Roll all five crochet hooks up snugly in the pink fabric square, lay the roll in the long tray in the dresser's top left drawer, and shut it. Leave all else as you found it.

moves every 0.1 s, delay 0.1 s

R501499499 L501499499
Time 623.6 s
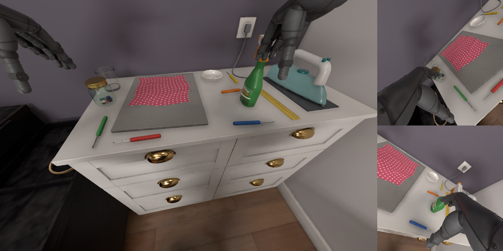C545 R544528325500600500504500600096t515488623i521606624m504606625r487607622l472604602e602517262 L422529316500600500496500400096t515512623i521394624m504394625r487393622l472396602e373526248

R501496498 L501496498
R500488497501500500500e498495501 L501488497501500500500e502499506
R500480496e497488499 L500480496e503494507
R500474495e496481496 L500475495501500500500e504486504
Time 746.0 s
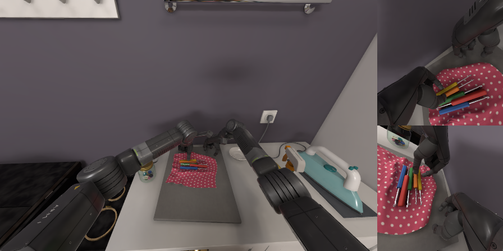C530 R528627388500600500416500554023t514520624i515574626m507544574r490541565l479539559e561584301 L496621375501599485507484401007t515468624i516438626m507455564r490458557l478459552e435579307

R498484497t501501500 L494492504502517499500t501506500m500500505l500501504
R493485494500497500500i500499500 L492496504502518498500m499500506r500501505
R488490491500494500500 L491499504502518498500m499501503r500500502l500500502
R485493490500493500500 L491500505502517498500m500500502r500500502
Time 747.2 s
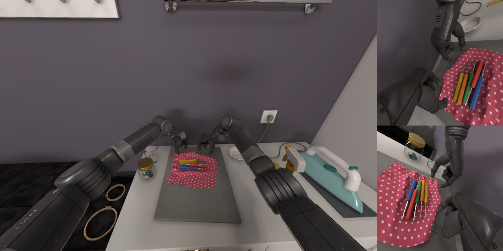C530 R520621383500600500409500541022t515521624i515573626m507544574r490540566l478539560e559584302 L486619382498600494435495424022t515478624i515427626m506457574r490460566l479460559e424579306

L494501504503518499500
L496502504503518498500
L499503504502517499500
L500503503502515499500
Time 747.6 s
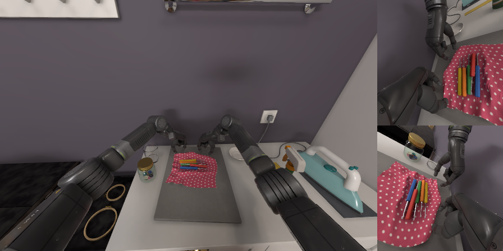C530 R520621383500600500409500542022t515521624i515573626m507544574r490540566l478539560e559584302 L484619384499600498419498441022t515478624i515427626m506457574r490460566l479460559e427579306

L501501502502512499500
L500500501501506500500
L500499499500502500500
hold
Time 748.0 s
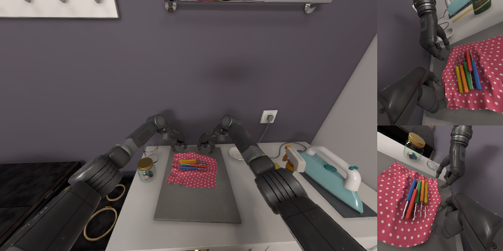C530 R520621383500600500409500542022t515521624i515573626m507544574r490540566l478539560e559584301 L484621386501600500409501459022t515478624i515427626m506457574r490460566l479460559e432578307

hold
R500508498500499501500 L500508499
R501517498 L500517499501500501500
R500518499499499500500 L500517499
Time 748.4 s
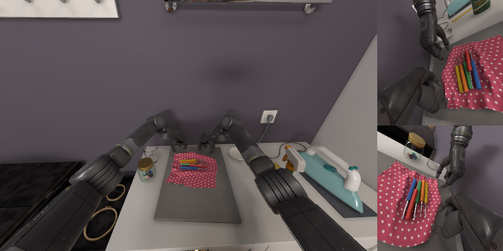C530 R520622383500600500409500541022t515521624i515573626m507544574r490540566l478539560e559585301 L484622387501600500409501459022t515478624i515427626m506457574r490460566l479460559e433578307

R500512499 L500511499
R499508498 L499508499
R500507498 L499507498
L500504498
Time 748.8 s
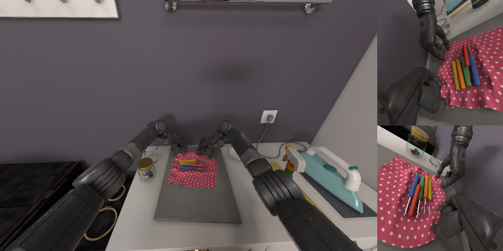C530 R520628383500600499408500540022t515521624i515573626m507544574r490540566l478539560e558586301 L484628387500600500409500459022t515478624i515427626m506457574r490460566l479460559e434581307

R501501498
hold
Rt500501501
hold
R500501498500500500500t500502501i500496500 Lt500498500i501504499
R499502499t500506500i500494500 L500502499500500499500t500496501i500506500
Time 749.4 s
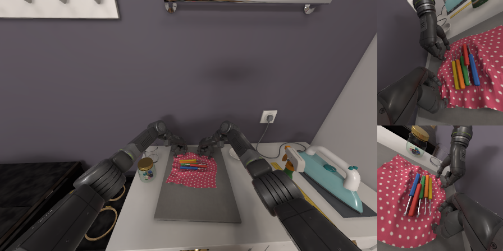C530 R520629384500600500408500540022t515521625i515572626m507544574r490540566l478539560e557586302 L484629387500600501409501459022t515479624i515428626m506457574r490460566l479460559e434581307

Ri500494500 L501502499501500497500t500496500
R498503500t500505499i500494499 L501503499t500495500i500505500
R497503500t500502499i500494500 L502503500t500498500i500506500
R496503500i500494500 L504504501i500506500
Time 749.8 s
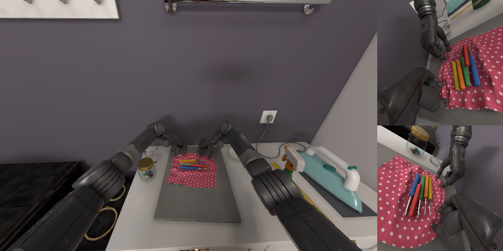C530 R519629384500600500408500540018t515522625i515566626m507544574r490540566l478539560e557585302 L484629388503600502409503459019t515478625i515433626m506457574r490460566l479460559e434582307

R497503501i500495500 L504504500i500506500
R497503501t501502500i501494500 L503504500i501507499
R497503500t500502500i501494500 L503504500i501507500
R498503500i501494500 L504504500t500494499i501506500
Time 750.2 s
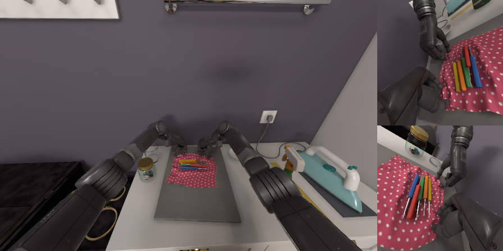C530 R518629385500600500408500540017t515520625i515561626m507544574r490540566l478539560e555584303 L485629388502600502409503459020t515482625i515438626m506457574r490460566l479460559e436581308

R498503500i501493500 L504504501i501506500
R498503500i501493499 Li501507499
R498503500i501493498 L503504500t501495500i501507499
R497503500i501494498 L503504500t501495499i501506498
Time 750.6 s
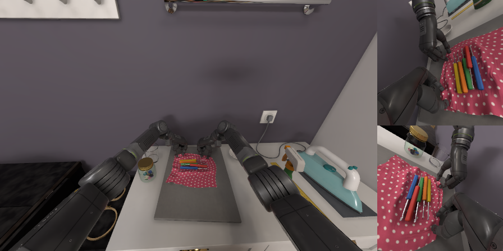C530 R517629385500600500408500540015t515518625i516554626m507544574r490540566l478539560e554582303 L486629389502600502409503459015t514482625i516446626m506457574r490460566l479460559e438581308

R497503500t501510499i501495499 L504504500t501494499i500502499
Rt501516497i501493497m500500497r500500498l501501498 Lt501486498i501506498m500500499r500500499
Rt502521496i502489496r500500497 L502504499t501479497i501508497m500500497r500500497l500500497
R499503499i502490496m500500497l501500497 Lt502477496i502511495
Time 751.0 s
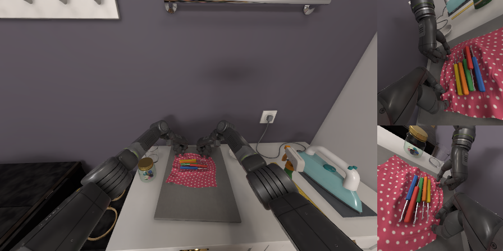C530 R516629385500600499408501540008t515521625i518546624m507544573r490541565l479539559e553581303 L487629389502600502409503459012t514482625i518455624m506457574r490460566l479460559e439580308

Rt501512497m500500497r500500497l501500497 Lt502480496i502510495m500500497r500500497
Rt501514497i500491496m500500497r500500497 Lt502483496m500500497r500500497l501500498
Rt501514497m500500497r500500497l500500498 Li502509495m500500497l501499498
Rt501515497m500500497r500500497l500500498 Lm500500497r500500497l500499498
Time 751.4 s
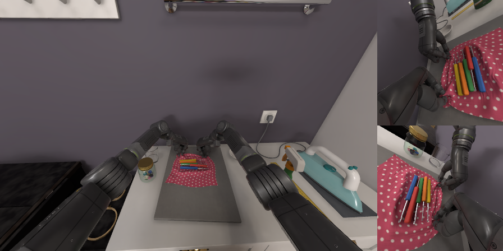C530 R516629385500600500408500540000t515529623i521541622m507544569r490540561l479539555e553581303 L487629389503600502409503459001t514473624i518457623m506457570r490460562l479460556e439580308

Ri500491495m500500497l500500498 Lm500500497l500500498
R500502499m500500497r500501497l500501498 L500503499m500500497r500499497l500500498
R500497497t502514496m500500497l500501498 L500497497m500500497l500499498
R500491495i501490495m500501498 L500490494m500500497l500499498
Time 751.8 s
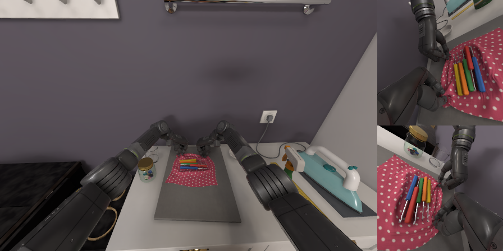C530 R516629385500600500408500540000t514531624i519543623m507544565r491541558l479540553e553582303 L487629389503600502409503459000t514472624i518457623m506457566r491460559l479460553e439580308

R500486492r499501499l500501499 L500485490i502510495m500499498r499499498
R500485489 L500484486
R500487486r499501499l500501499 L500486483i502510496m500499499r499499499e479502497
R500489485r500501499 L500488483r500498499
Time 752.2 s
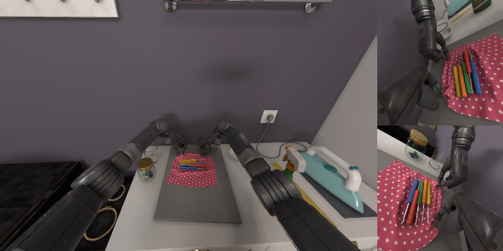C530 R516625382500600500408500540000t514531624i518544623m507545563r490542556l478541551e557587301 L487624385503600502409503459000t514471624i518457623m506456563r490458556l478459551e432582306

R499491485 L500491483
R500494485r500501500 L500494482t502485496
R500495485 L499496482
R500496485 L499496482
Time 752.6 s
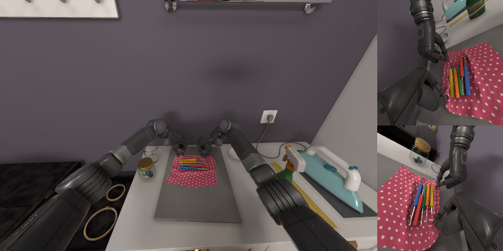C530 R516621376500600500408500540000t514532624i518544623m507545563r490543556l478542551e562593298 L487621378503600502409504459000t514471624i518457623m506455563r490457556l478459551e423584304

R500497485 L500498483
R500498486 L500498485
R500499488e508506496 L500499486
R500500489 L500500487
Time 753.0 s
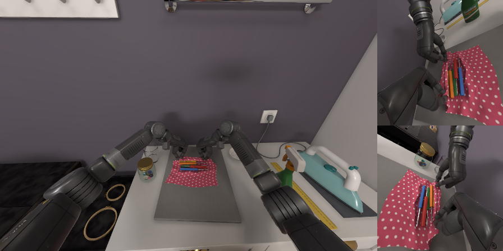C530 R516620371500600500408500540000t514532624i518544623m507545563r490543556l478542551e565598296 L487620372503600502409504459000t514471624i518457623m506455563r490457556l478459551e417586302

R500500492 L500500492
hold
L500499499
hold
